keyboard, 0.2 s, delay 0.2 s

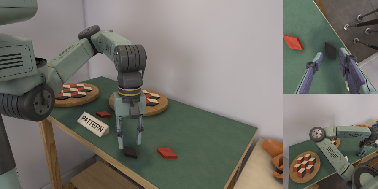R -27 356 503, 0 100 0, -98 0 -22, 42. Base. Camera 1270, 1 38 92, 100 -3 0

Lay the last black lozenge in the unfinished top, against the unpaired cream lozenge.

> f8
